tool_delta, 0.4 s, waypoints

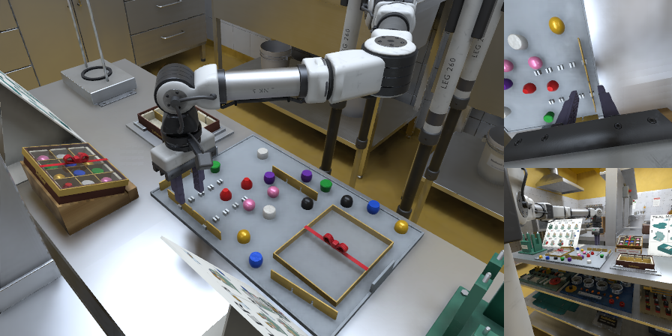R -119 529 572, 0 100 1, -70 1 -71, 36. Camera 604, 0 63 77, 100 -1 0

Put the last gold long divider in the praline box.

R506504516500501501500
